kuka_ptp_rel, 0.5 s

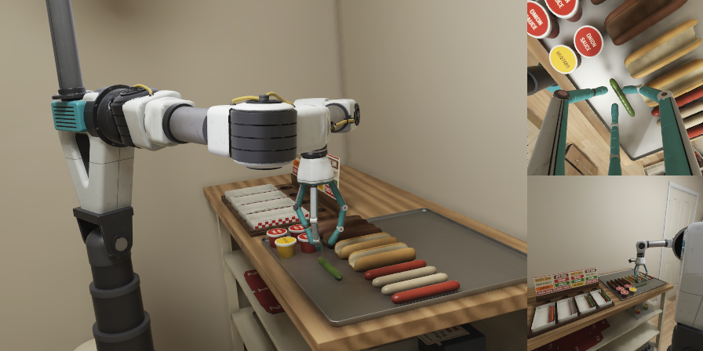R joints 101 99 -105 122 -94 86 -67, 314 -418 63, 0 0 -100, 1 -100 0, 34, tips 0 -23 199, 20 12 200, -20 11 200. Torso joints 386. Base. Camera -560 -1187 504, 66 71 -23, 71 -69 -10

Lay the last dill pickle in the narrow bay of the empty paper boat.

PTP_REL {A1 -0.19, A2 0.20, A3 -0.10, A4 0.00, A5 -0.16, A6 -0.25, A7 -0.18}
